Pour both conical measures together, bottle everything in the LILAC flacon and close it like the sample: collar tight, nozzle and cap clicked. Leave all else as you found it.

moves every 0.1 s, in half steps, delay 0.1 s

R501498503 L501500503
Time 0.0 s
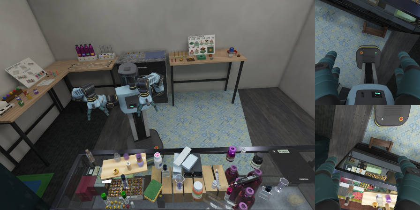C536 R379676474500600500595500531112t519434631i519566631m481566631r481434631e330657519 L470672471500600500405500469112t519566631i519434631m481434631r481566631e490646539

R501496503 L501496503
R501490503e501490498 L501490503e499492497
R501480503e501480498 L500480504e500480500
R503468503e500468500 L502468505e502468501
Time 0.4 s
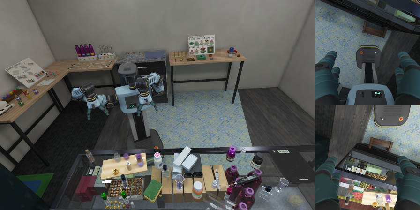C536 R379675473500600500595500531112t519434631i519566631m481566631r481434631e330657519 L470671470500600500405500469112t519566631i519434631m481434631r481566631e489646539

R502458505e501458498 L502458505e501460498
R501446503e503450499 L503448503e498456495
R501438503e504444500 L501440503e492456493
R501438503e504444500 L501440503e492456493
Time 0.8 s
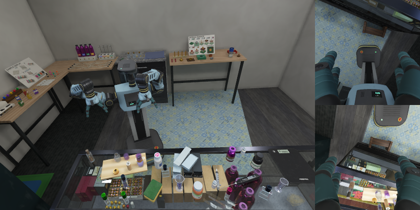C536 R379667474500600500595500531112t519434631i519566631m481566631r481434631e330650519 L470663471500600500405500469112t519566631i519434631m481434631r481566631e490639539

R501442503e503446499 L501442503e494456493
R501446503e503448499 L501446503e498454495
R501446503e501448498 L501448503e499452497
R501446503e501448498 L501448503e499450497
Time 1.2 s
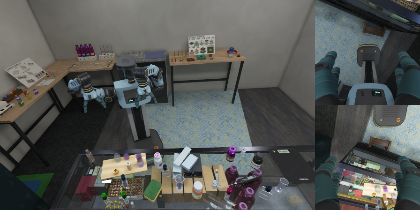C536 R379657474500600500595500531112t519434631i519566631m481566631r481434631e330640519 L470653470500600500405500469112t519566631i519434631m481434631r481566631e489630538

R503446503e501448498 L502446505e499448497
R503448503e501448498 L502448505e500448500
R503448503e500448500 L502448505e501450498
R501450503e500450500 L501450503e501450498
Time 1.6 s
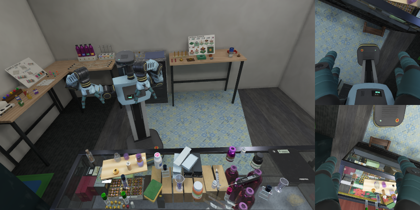C536 R380647474500600500595500531112t519434631i519566631m481566631r481434631e330631519 L470643471500600500405500469112t519566631i519434631m481434631r481566631e489621538

R501448503e500448500 L501448503e499450497
R501446503e500448500 L501448503e499450497
R500444504e501448498 L500446504e499450497
R500446504e501448498 L502446505e499450497
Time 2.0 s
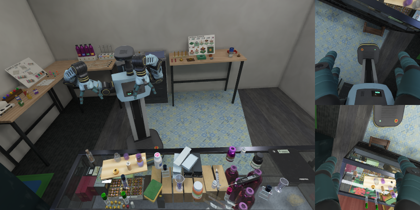C536 R379638473500600500595500531112t519434631i519566631m481566631r481434631e330621519 L470634470500600500405500469112t519566631i519434631m481434631r481566631e489612538

R501446503e501448498 L503446503e499450497
R503446503e503446499 L503446503e499450497
R503448503e501448498 L501448503e499450497
R503446503e502446501 L500446504e499450497
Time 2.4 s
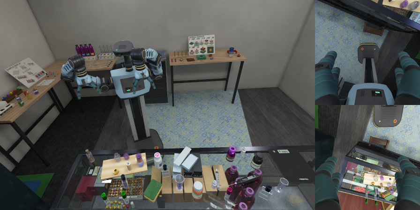C536 R379629473500600500595500531112t519434631i519566631m481566631r481434631e330612519 L470625470500600500405500469112t519566631i519434631m481434631r481566631e489602538

R501446503e500448500 L500448504e501450498
R500446504e500448500 L502448505e501450498
R500448504e501450498 L503450503e499450497
R501452503e498450499 L503452503e500448500
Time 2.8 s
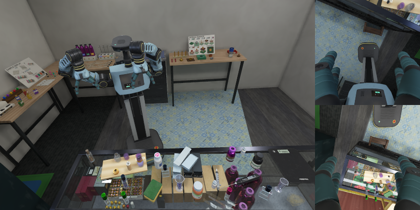C536 R379619474500600500595500531112t519434631i519566631m481566631r481434631e330603519 L470615470500600500405500469112t519566631i519434631m481434631r481566631e489593538

R503458503e496452499 L503460503e505444504
R503470503e496464499 L502470505e505458504
R502480505e498480499 L502482505e504476501
hold
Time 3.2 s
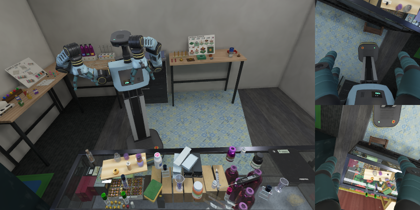C536 R380613474500600500595500531112t519434631i519566631m481566631r481434631e330594519 L470609470500600500405500469112t519566631i519434631m481434631r481566631e490583539

R501496503
hold
R501498503
hold
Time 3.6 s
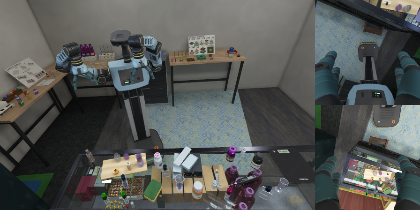C536 R379612473500600500595500531112t519434631i519566631m481566631r481434631e330594519 L470609470500600500405500469112t519566631i519434631m481434631r481566631e490582539

hold
L514504497496500499500
L530512488491500496500e528500500
L553522474485498494500e549502502
L575530463477498493500e567504505
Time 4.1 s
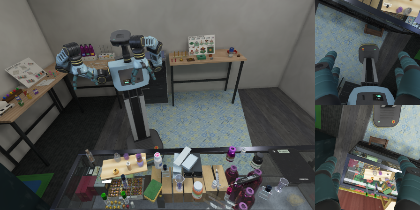C536 R379612474500600500595500531112t519434631i519566631m481566631r481434631e330594519 L473610469501600497405501469112t519566631i519434631m481434631r481566631e491582539

L594540453471498491500e576506508
L604544449468498489500e582512511
L610546444466496487500e580516510
L611548443466496487500e579524507
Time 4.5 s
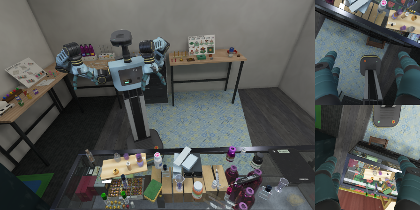C536 R380612473500600500595500531112t519434631i519566631m481566631r481434631e330594519 L489617459507598481405500467112t519566631i519434631m481434631r481566631e504583541

L611550441465498486500
L612550439465498486500e570532508
L614550440465498486500e566536507
L614550440464498488500e561540504
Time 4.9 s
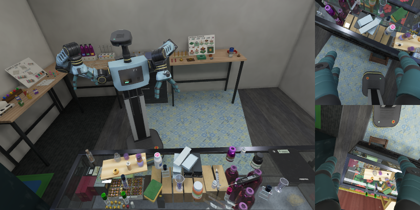C536 R379612473500600500595500531112t519434631i519566631m481566631r481434631e329594519 L509626448515591462406501465112t519566631i519434631m481434631r481566631e518587542

L613552441464496488500e558548501
L613552441465496486500e552550499
L613552441465496486500e548556493
L614552440465498486500e542558491
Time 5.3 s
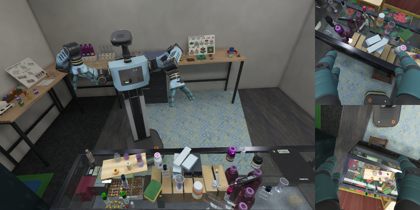C536 R380612474500600500595500531112t519434631i519566631m481566631r481434631e330594519 L529635436522580445407501463112t519566631i519434631m481434631r481566631e528595543

L613552441465498486500e535560488
L611550443465496486500e528564483
L600546447468496488500e519564479
L587540455472498489500
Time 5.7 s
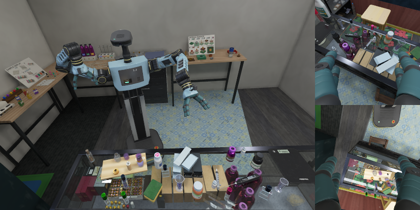C536 R380612474500600500595500531112t519434631i519566631m481566631r481434631e329594519 L548644425529565430408500462112t519566631i519434631m481434631r481566631e534605541

L565530465480498492500
L546520477485498494500
L523510490491498496500
L510504497494500498500
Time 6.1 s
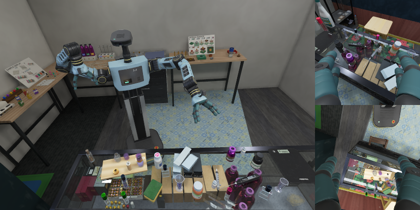C536 R380612473500600500595500531112t519434631i519566631m481566631r481434631e329594519 L560649418532556424408500461112t519566631i519434631m481434631r481566631e536613537

hold
L501498503
hold
hold
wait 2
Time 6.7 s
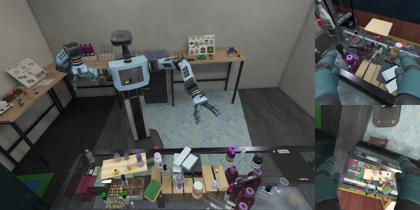C536 R380612474500600500595500531112t519434631i519566631m481566631r481434631e329594519 L561649418533554423408500461112t519566631i519434631m481434631r481566631e536614537

L500498506
L499498508
hold
hold
hold
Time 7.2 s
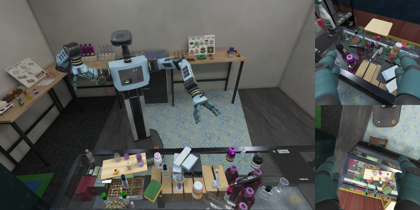C536 R380612474500600500595500531112t519434631i519566631m481566631r481434631e329594519 L561649418533554423408500461112t519566631i519434631m481434631r481566631e536614537

hold
B500503496
B500508489
B499514480
B499520472
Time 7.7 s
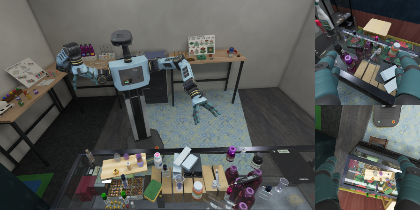C536 R379612475500600500596500529112t519434631i519566631m481566631r481434631e330594521 L558649416531554422407500463112t519566631i519434631m481434631r481566631e537614536

L504498506 B500525465
B500530458
B500535451
B500540444
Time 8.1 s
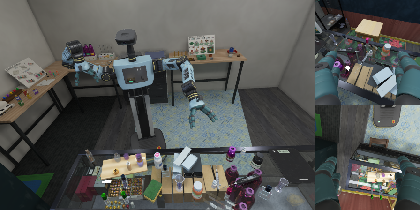C536 R378612485500600500598500518112t519434631i519566631m481566631r481434631e334594534 L550649406522554419403500474112t519566631i519434631m481434631r481566631e542614529

B500544439
B500548434
B501551429
B501553425
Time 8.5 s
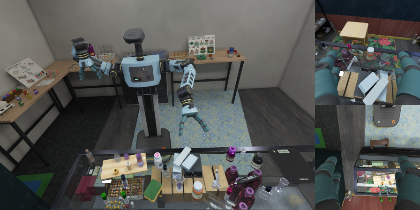C536 R380612502500600500600500499112t519434631i519566631m481566631r481434631e345594557 L533649391506554416400500493112t519566631i519434631m481434631r481566631e548614514

B501555422
B501558419
B501559418
B502559417
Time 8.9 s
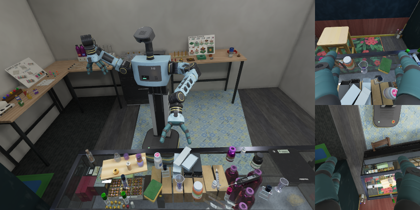C536 R386612522500600500597500475112t519434631i519566631m481566631r481434631e365594583 L508649377486554417401500517112t519566631i519434631m481434631r481566631e552614494

B502559417
B501559418
B501557420
B501555422
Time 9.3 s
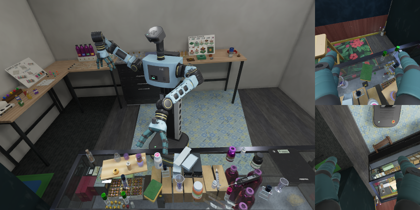C536 R397612540500600500588500452112t519434631i519566631m481566631r481434631e392594605 L480649370466554423409500541112t519566631i519434631m481434631r481566631e551614472

B501553425
B501551429
B501547434
B500543440
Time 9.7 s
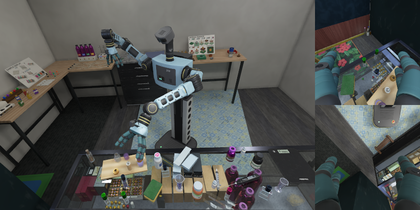C536 R411612553500600500575500433112t519434631i519566631m481566631r481434631e421594618 L454649369450554433420500560112t519566631i519434631m481434631r481566631e545614452

B500539446
B500535451
B500530458
B499524466
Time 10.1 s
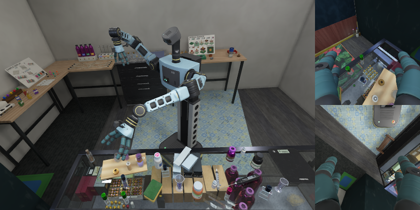C536 R422612561500600500563500422112t519434631i519566631m481566631r481434631e444594624 L435649372439554442431500572112t519566631i519434631m481434631r481566631e538614439

B499519474
B500513481
B500507489
hold
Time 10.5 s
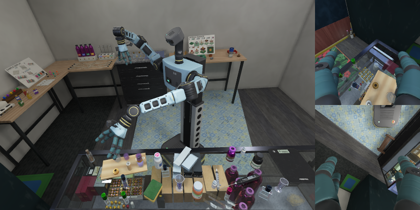C536 R428612564500600500557500418112t519434631i519566631m481566631r481434631e456594625 L427649375435554447436500577112t519566631i519434631m481434631r481566631e534614433

hold
hold
hold
hold
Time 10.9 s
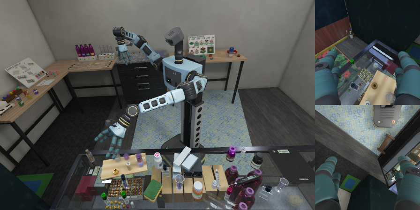C536 R428612564500600500557500418112t519434631i519566631m481566631r481434631e457594625 L426649375435554447436500577112t519566631i519434631m481434631r481566631e534614433

L524504499t500497500i500504500m500504500r500496500
L546508497t500488500i500512500m500512500r500488500e545500479
L580514493502498501500t500488500i500512500m500512500r500488500e582504466
L610520489504496500500t500489500i500511500m500511500r500489500
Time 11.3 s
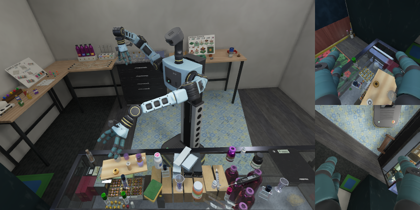C536 R428612564500600500557500418112t519434631i519566631m481566631r481434631e457594625 L431650375435554446436500577101t519558631i519441632m481441632r481559631e537613431

L632524487507494498500t500489500i500511500m500511500r500489500
L643530487508492497500t500489500i500511500m500511500r500489500e629528471
L647530487510488497500t500489500i500511500m500511500r500489500
L647530487510486495500t500489500i500511500m500511500r500489500
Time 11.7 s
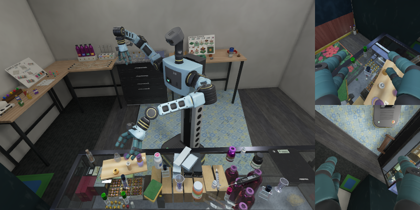C536 R428612564500600500557500418112t519434631i519566631m481566631r481434631e457594625 L453654372438557446433498574074t519544631i519454631m481454631r481546631e558615425

L647528487513484494500t500489500i500511500m500511500r500489500
L647530487516482493500t500500499i500502500m500502500r500498500
L647530487517480494500t500491498i500514498m500514498r500486498
L647530487517476494500t500496500i500505500m500505500r500495500
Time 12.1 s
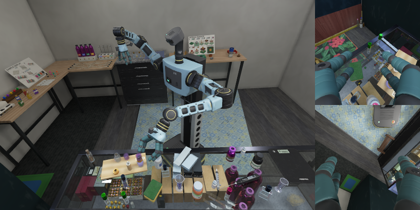C536 R428612564500600500557500418112t519434631i519566631m481566631r481434631e457594625 L479660370445562444426494567057t519536631i519463632m481463632r481537631e580623424

L647530487517474494500i500504500m500504500r500496500
L647530487518474492500
L647530487518472492500
L647530487516470491500e566560545
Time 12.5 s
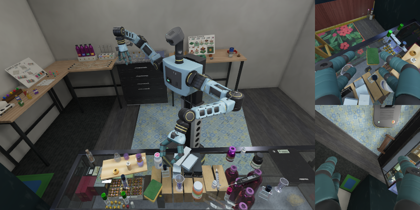C536 R428612564500600500557500418112t519434631i519566631m481566631r481434631e457594625 L505665367455569444417490555046t519531631i519469631m481469631r481531631e597633430

L647530487516468491500
L645530486516468493500
L645530486516468493500
L647530487514468492500e538542545
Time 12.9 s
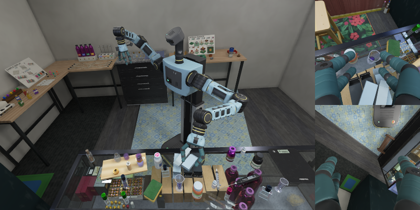C536 R428612564500600500557500418112t519434631i519566631m481566631r481434631e457593625 L531671365468576444408489537046t519531631i519469631m481469631r481531631e608643438

L649530488514466491500e533538543
L649532488513466490500e529532541
L647530487512468492500e525526540
L647530487509468493500e523522539
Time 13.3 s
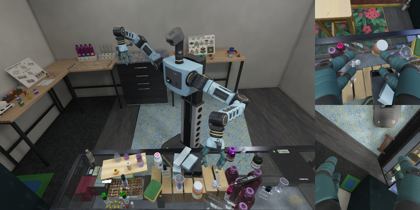C536 R428612564500600500557500418112t519434631i519566631m481566631r481434631e457594625 L557676362483582445402491518046t519531631i519469631m481469631r481531631e615651446

L649530488509470493500e520518536
L649530488507470492500e519514533
L649530488507472492500e515510527
L649530488505474493500e514508525
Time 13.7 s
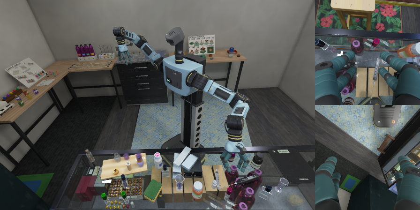C536 R428612564500600500557500418112t519434631i519566631m481566631r481434631e457593625 L583682359495585448400494500046t519531631i519469631m481469631r481531631e619654453

L649530488505476493500e511506521
L649530488503480493500e509504516
L649530488502482494500e506500511
L647530487502486494500e502498505
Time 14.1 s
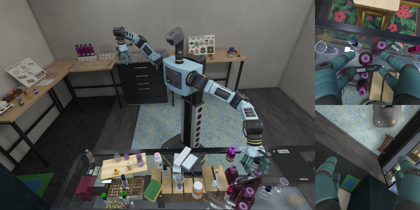C536 R428612564500600500557500418112t519434631i519566631m481566631r481434631e457594625 L609687357505587450401498486046t519531631i519469631m481469631r481531631e621656457

L640528488501488496500e499496497
L627524490e495494490
L599518494499494497500
L570512497
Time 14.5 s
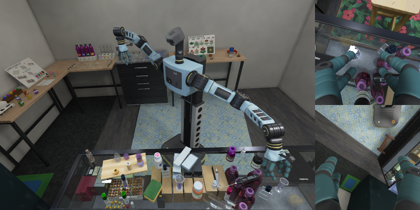C536 R428612564500600500557500418112t519434631i519566631m481566631r481434631e457594625 L633692354509587452402499480046t519531631i519469631m481469631r481531631e621655457

L539506500
L517500500
hold
hold
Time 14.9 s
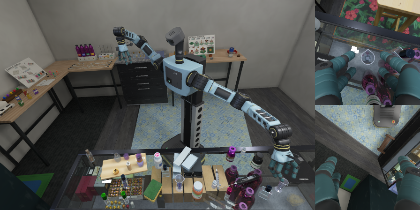C536 R428612564500600500557500418112t519434631i519566631m481566631r481434631e457594625 L639694354510587451402499479046t519531631i519469631m481469631r481531631e620654456

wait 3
L499498504
L497498503
hold
hold
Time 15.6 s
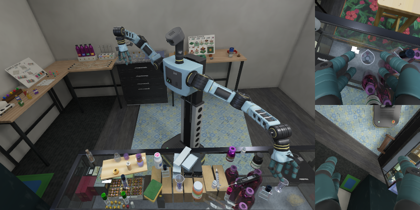C536 R428612564500600500557500418112t519434631i519566631m481566631r481434631e457594625 L639694354510587451402500479046t519531631i519469631m481469631r481531631e621654456

hold
L499508504500502500500
L500520506
L499534508500504500500
L499542508500504500500
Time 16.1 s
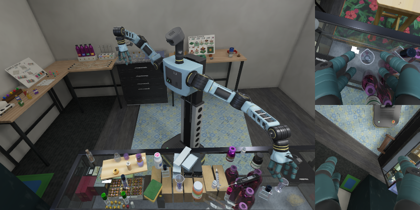C536 R428612564500600500557500418112t519434631i519566631m481566631r481434631e457594625 L639696354510587451402500480046t519531631i519469631m481469631r481531631e621655456

L500546506
L500546504500502500500e494518504
L500538504e493518502
L499528502
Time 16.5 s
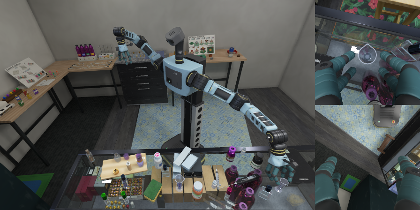C536 R428612564500600500557500418112t519434631i519566631m481566631r481434631e457594625 L639704355509587451402500482046t519531631i519469631m481469631r481531631e620657457

hold
hold
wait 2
Lt500495500i500505500m500505500r500495500
hold
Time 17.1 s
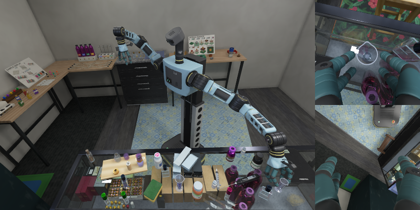C536 R428612564500600500557500418112t519434631i519566631m481566631r481434631e457594625 L639707355509587451402500482046t519531631i519469631m481469631r481531631e620658457

Lt500495500i500505500m500505500r500495500
Lt500495500i500506500m500506500r500494500
Lt500495500i500506500m500506500r500494500
Lt500495500i500506500m500506500r500494500
